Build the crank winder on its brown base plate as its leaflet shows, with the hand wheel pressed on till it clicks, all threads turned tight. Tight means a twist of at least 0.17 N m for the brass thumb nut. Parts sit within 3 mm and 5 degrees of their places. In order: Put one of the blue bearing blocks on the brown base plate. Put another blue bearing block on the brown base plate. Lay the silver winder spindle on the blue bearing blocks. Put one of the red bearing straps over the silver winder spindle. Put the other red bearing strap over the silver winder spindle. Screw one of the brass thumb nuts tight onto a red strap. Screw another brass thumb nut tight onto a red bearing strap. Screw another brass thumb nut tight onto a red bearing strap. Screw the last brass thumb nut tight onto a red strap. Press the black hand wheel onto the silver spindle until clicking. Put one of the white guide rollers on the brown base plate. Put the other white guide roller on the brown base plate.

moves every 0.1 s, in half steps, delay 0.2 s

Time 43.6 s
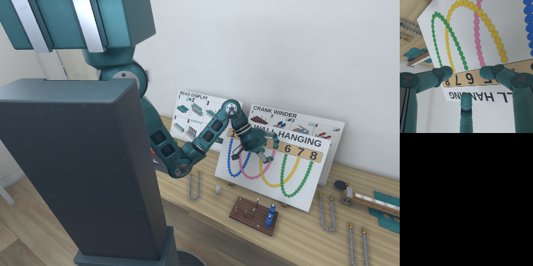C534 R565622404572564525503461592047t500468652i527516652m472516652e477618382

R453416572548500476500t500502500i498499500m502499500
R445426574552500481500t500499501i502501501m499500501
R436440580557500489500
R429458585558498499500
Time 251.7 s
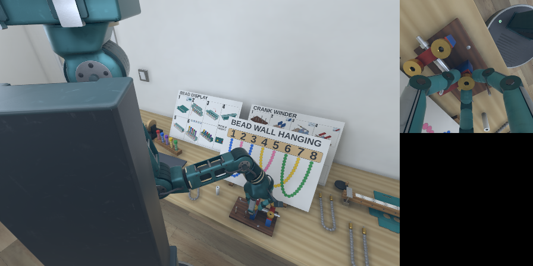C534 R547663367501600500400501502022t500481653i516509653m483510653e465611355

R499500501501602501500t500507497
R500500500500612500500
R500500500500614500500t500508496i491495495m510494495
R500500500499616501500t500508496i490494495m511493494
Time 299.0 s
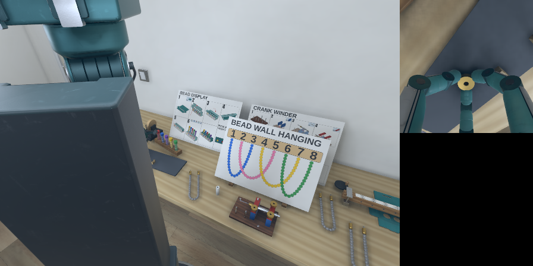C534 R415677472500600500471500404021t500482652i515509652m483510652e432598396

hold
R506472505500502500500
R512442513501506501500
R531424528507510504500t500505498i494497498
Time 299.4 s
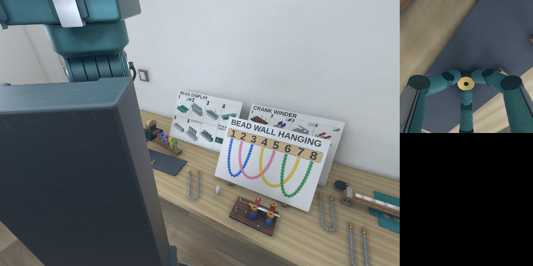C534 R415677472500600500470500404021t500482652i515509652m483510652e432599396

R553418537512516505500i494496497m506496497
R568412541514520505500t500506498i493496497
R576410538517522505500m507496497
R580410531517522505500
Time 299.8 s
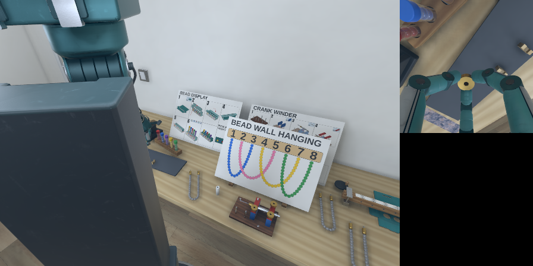C534 R422661478497600507462505408021t500482652i515509652m483510652e436600395

R582408522516522506500
R583406515517522505500
R585408506516522503500
R589412496516522503500
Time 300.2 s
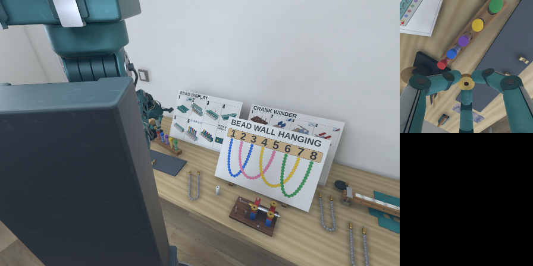C534 R439641484495598520447514416021t500482652i515509652m483510652e442601394

R593418489516522503500
R598426477514522502500
R600434469510522501500
R604444461508522500500
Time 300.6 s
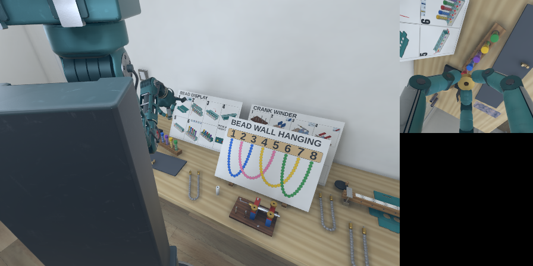C534 R458623483497595532434522428020t500482652i515509652m483510652e448602393

R607454456507522498500
R608466448505522497500
R607474443503522497500
R607480437503522497500
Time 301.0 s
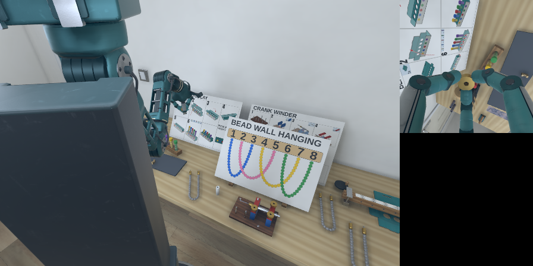C534 R481612475502592538424527441020t500482652i515509652m483510652e455603391

R604484432500522497500
R601490426498522496500
R597492421498522496500
R592496418497522497500
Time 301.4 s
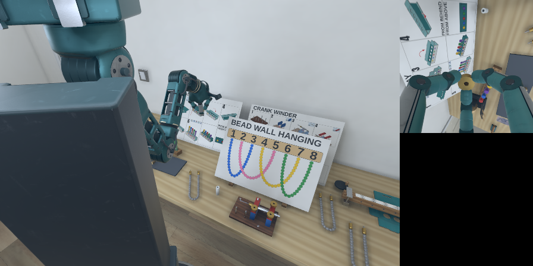C534 R503608461510592539416529454021t500482652i515509652m483510652e463605386

R590500414496522496500
R585506410494522498500
R581510406493524499500
R577520405490522499500
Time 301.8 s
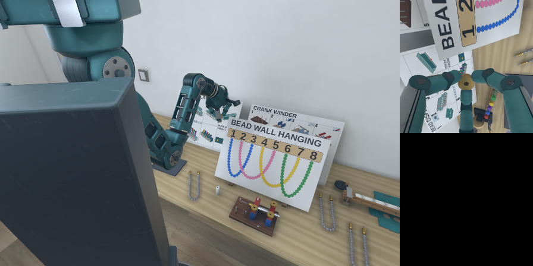C534 R522607443518592535410530467021t500482652i515509652m483510652e468606380

R574532405489520501500
R568546408486520504500
R564556413486518506500
R556570416485516508500
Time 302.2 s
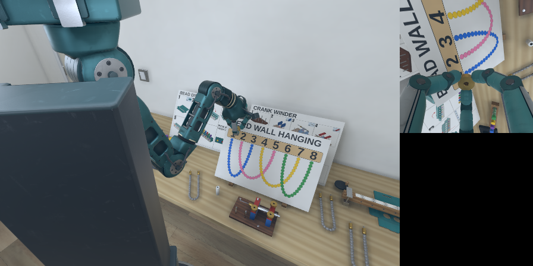C534 R539613422522594526406527480021t500482652i515509652m483510652e472607373

R548582419485514511500
R539588420485514514500
R532588422485512514500
R522586421488512513500
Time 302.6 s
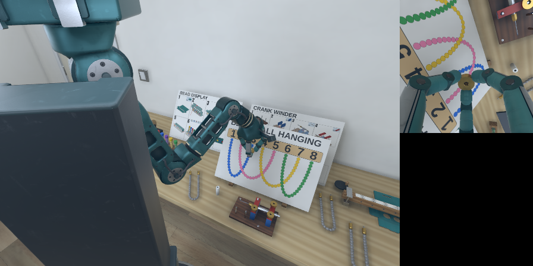C534 R549626406517597515403519487021t500482652i515509652m483510652e473608366

R514580424489510512500
R507572432491510510500
R504562442494508510500
R500552455495506509500
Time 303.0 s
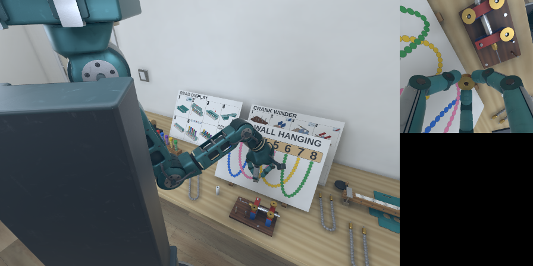C534 R554646388506600504400507495021t500482652i515509652m483510652e473609362

R498546466496506507500
R496536480
R497526492
R499514499
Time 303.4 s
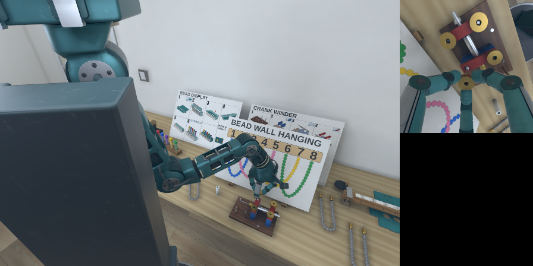C534 R553657379500600501400500500021t500482652i515509652m483510652e473609359

R500506500
hold
hold
R503500500499500499500
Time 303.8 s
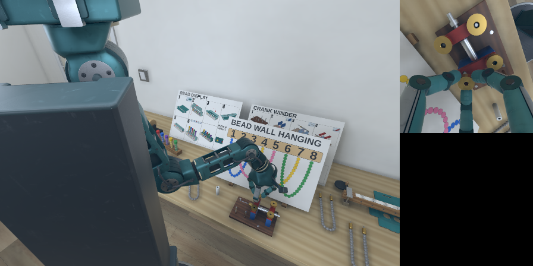C534 R553660378500600501400500500021t500482652i515509652m483510652e472609359

R504502501497500497500
R503504500
R500504500
R500504500
R500504500
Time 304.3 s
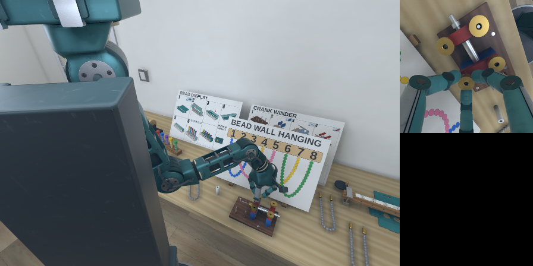C534 R554660378501600500400501500021t500482652i515509652m483510652e473609359

R500506500
R500506500
R500506500
R500504500
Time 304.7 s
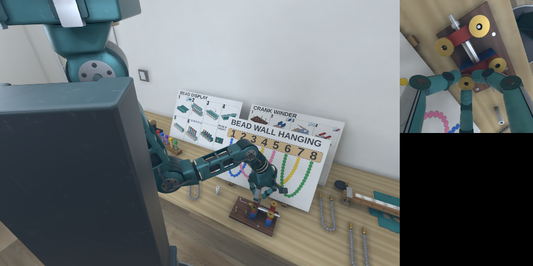C534 R554661378501600500400501500021t500482652i515509652m483510652e472609359

R500504500
R500504500500502500500t500506497
R500502500500508500500
R500500500500522503500
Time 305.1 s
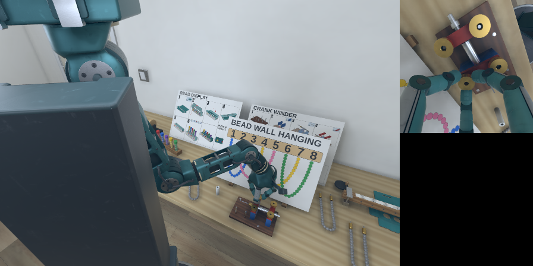C534 R554663378501600500400501500020t500482652i515509652m483510652e472609359

R500502500500556503500
R499502501500588503500
R499500501500606500500
R500502500500610500500
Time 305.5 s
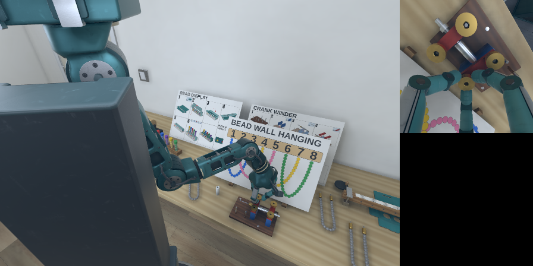C534 R554663378500600500404500528020t500482652i515509652m483510652e474609360

R500502500499610501500
R501500501499610501500
R501500501499610501500
R501500501499602501500
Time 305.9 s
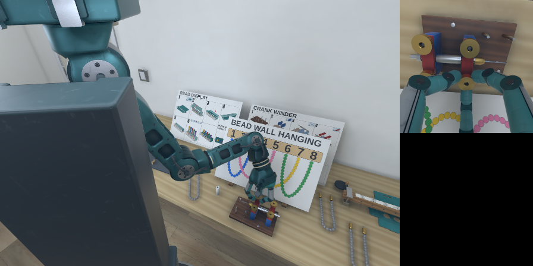C534 R554663378500600500452500588020t500482652i515509652m483510652e483605366

R503500500499566501500
hold
hold
hold
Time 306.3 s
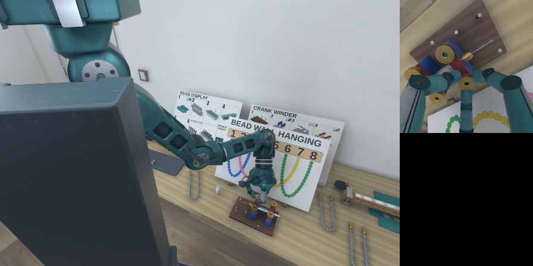C534 R554663378500600499508501600020t500482652i516509652m483510652e494598371

R501500499501490501500t500503499i496498498m503499499
R500498500500476500500t500501500i499500500m501500500
R501498501500442500500t500499500i501500500m499500500
R501500501500406500500t500498500i501501500m499501500
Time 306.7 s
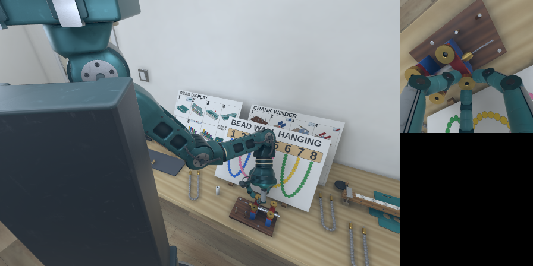C534 R554663378499600500504500600021t500482652i516509652m483510652e495597371

R497500500500388500500t500498500i502501500m498501500
R496500499501384499500t500498500m498501500
R499500499501384499500
R499500499500386500500t500503500i497498500m502499501
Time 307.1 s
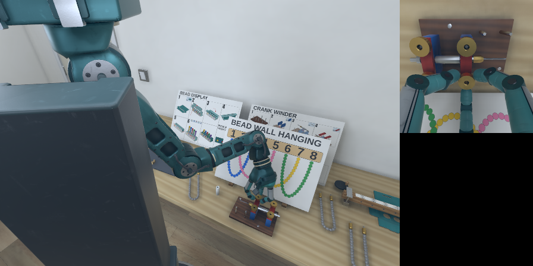C534 R554663378499600499441500581025t500480652i518511653m481511652e485604368

R500500500500388500500t500505500i495497500m503498501
R500500500501394499500
R501500499501438499500t500499500i498499500m505497500
R499500499501492499500t500503499i496498498m503498499
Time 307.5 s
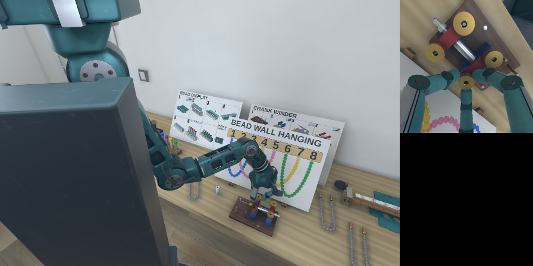C534 R554662378499600499401499512023t500481653i517510653m482510653e475608361

R497502500500548500500t500506497i492495496m508495496
R499502499500586500500t500508497i491495495m509495495
R500500500500608500500i491495495
R500500500500614500500t500509496i490494495m509495495
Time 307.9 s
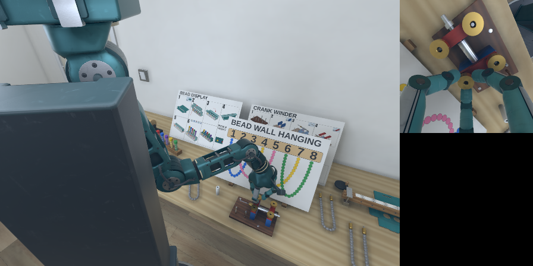C534 R554663378500600500401500517021t500481653i516509653m484509653e473609360

R500500500499616501500t500509496i489494494m511494494
R500500500499616501500t500510496
R501500501499616501500t500509496
R500498500500612500500t500508497i490494496m510494496
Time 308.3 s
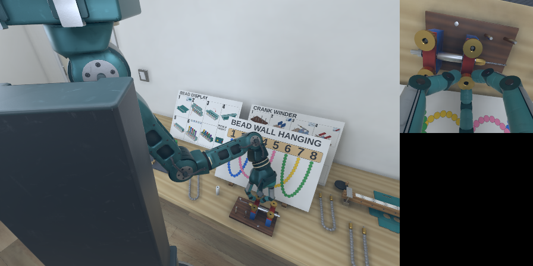C534 R554663378500600500445500584020t500482652i515509652m484509653e482605366

R501498499500572500500t500503498i496498498m504498498
R501500499499516501500t500499500i501500500m499500500
R500500500500456500500t500498500
R500500500500410500500t500498500i501500500m498501500
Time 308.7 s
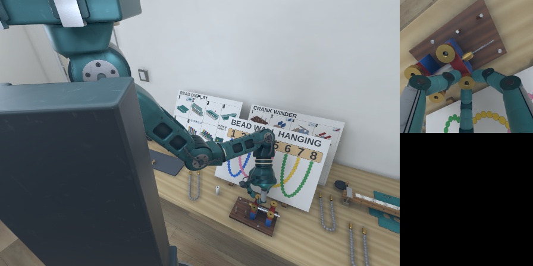C534 R554663378500600500505500600021t500482652i516509653m483510653e494598371

R500500500500388500500t500498500i501501500m498501500
R500500500500384500500t500496500i503502500m497502500
R499500499501384499500t500497500i503502499
R499500499501384499500t500502500i497499500m502499500
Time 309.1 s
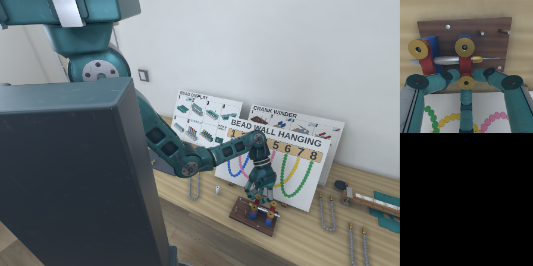C534 R554663378499600499445500583025t500479652i518510653m481511653e486603368

R500500500501388499500t500505500i495497500m505497500
R500498500501392499500i496498500
R501498499501428499500i495497500m505497500
R501500499501480499500t500503498i496498498m503498498
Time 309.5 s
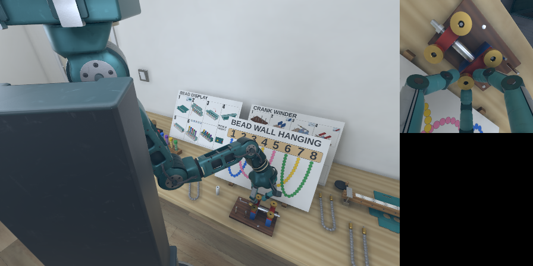C534 R554663378499600499401499516023t500480653i517510653m482510653e475608361

R500502500501536499500t500506497i492495496m508495495
R499502501500580500500t500506497i492495495m509495494
R500500500500606500500
R500500500500614500500t500507498i491495496m509495496
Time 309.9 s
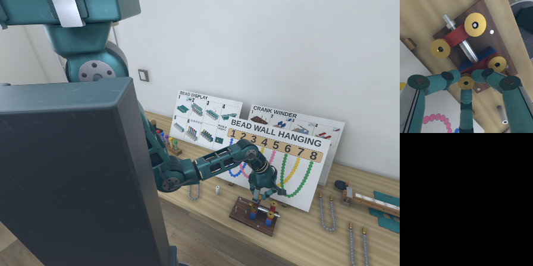C534 R554663378500600500401500513021t500481652i515509653m483510653e473609359

R500498500500616500500t500507497i490494495m510494495
R501498501499616501500t500508497m512493495
R501498501499616501500m512493494
R501498501499614501500t500507497m511493495
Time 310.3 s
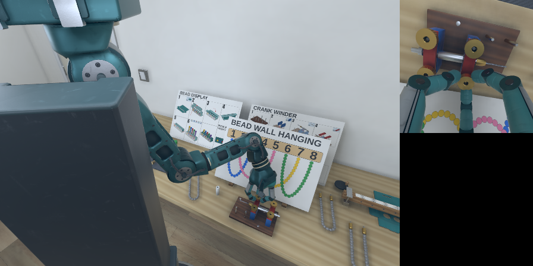C534 R553663378500600500442500581020t500482652i515509652m483510652e481606365

R501498499500582500500t500503499i495497498m505497498
R501498499500528500500t500499500i499500500m499500500
R500500500500466500500i501500500
R500500500500418500500t500498500i501501500m498501500
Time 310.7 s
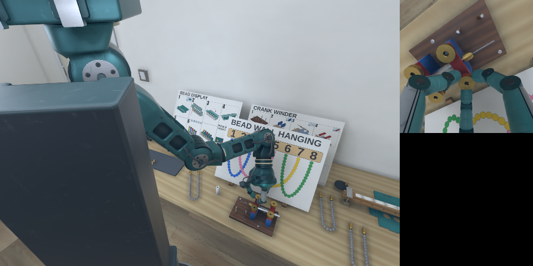C534 R554663378500600500505500600021t500482652i516509653m483510653e493598371

R500500500500392500500t500498500m498501500
R500500500500386500500t500497500i502501500m497502500
R499500499500384500500i502501500m498501500
R499500499501384499500t500500501i500500499m501499500
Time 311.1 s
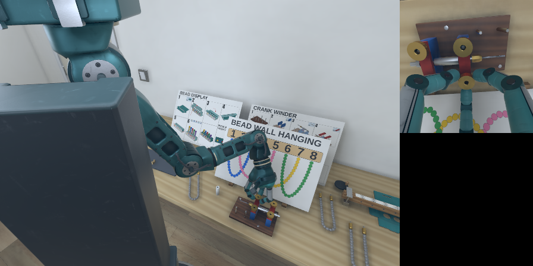C534 R554663378499600499448500586025t500479652i518510653m481511653e486603368

R500500500501386499500t500505500i495497499m505497500
R500500500501388499500
R501500499501418499500t500506500m505497500
R501500499501470499500t500502499i498499499m502499499
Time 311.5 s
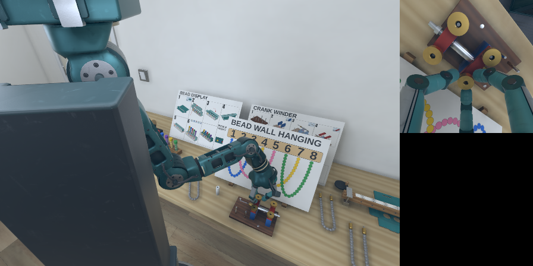C534 R554663378499600499402500520023t500480653i517510652m482510653e475608361

R500500500501526499500t500505497i494497497m507496496
R497502500500574500500t500506496i492495495m510494494
R500500500500602500500i492496496m509495495
R500500500500612500500t500507497m509495496
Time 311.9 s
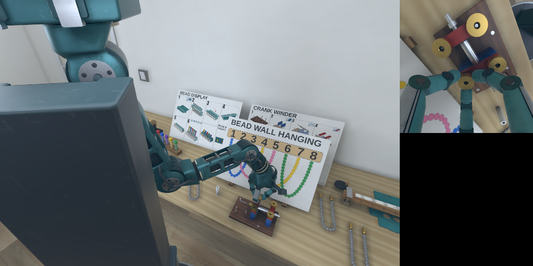C534 R554663378500600500400500510021t500481653i516509652m483510653e473609359

R500500500500614500500t500508497i491495496m510494495
R500498500500616500500i490494495m511494495
R501498501499616501500t500509497m512493494
R501498501499616501500
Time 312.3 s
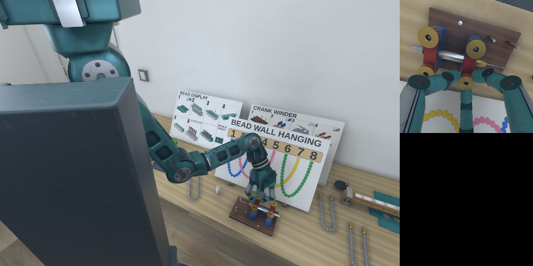C534 R554663378500600500438500579020t500482652i515509652m483510652e480606365

R501498499499594501500
R501498499500550500500t500508496
R501498499500516500500
hold
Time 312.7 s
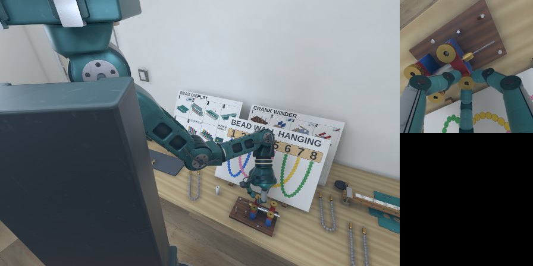C534 R554663378499600499506501600020t500482652i516509652m484509652e493598371

hold
R501498499500490500500t500504498i494497497m507496497
R500500500500474500500t500501500i499500500m501500500
R500500500503440500500t500499500i501500500m499500500
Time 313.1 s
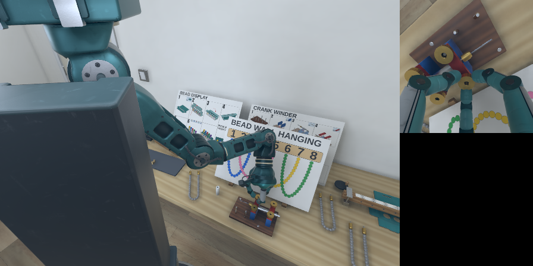C534 R554663378499600499509501600020t500482652i516509652m484509652e495597371

R500500500503406500500t500498500i501501500m499501500
R499500499500388500500t500498500i501501500m498501500
R497500500499384499500t500497500i502501500m498501500
R500500500501384499500t500497500i502501500m497502500
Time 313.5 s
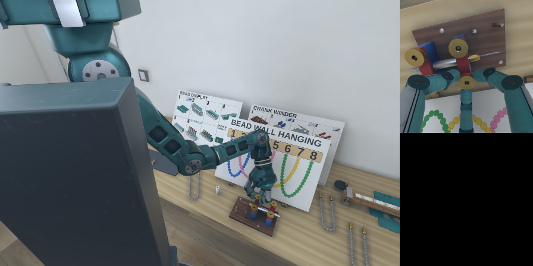C534 R554663378499600500460500592024t500480652i518510653m482510653e488602369

R500500500501384499500t500503500i497498500m503498500
R500500500501386499500t500505500i495497500m505497500
R500500500501396499500
R501500499501438499500t500500499
